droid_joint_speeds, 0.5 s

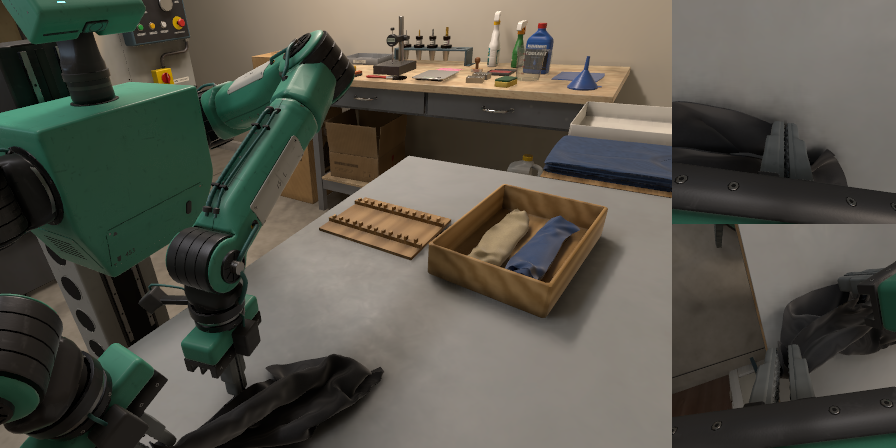R joints 97 75 -92 115 -72 78 -135, 498 -335 99, 4 36 -93, 10 93 37, 10. L joints 112 -12 -115 87 115 -63 97, 469 -189 29, 1 -1 -100, -15 99 -1, 2. Torso joints 501. Base. Camera 830 -489 514, -45 76 -48, 87 48 -6

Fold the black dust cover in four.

[0.11, -0.08, 0.03, 0.12, -0.07, 0.20, 0.25, 0.95, 0.16, 0.20, 0.10, 0.23, 0.06, -0.09, -0.10, 0.99, -0.001, 0.000, 0.000, 0.000]
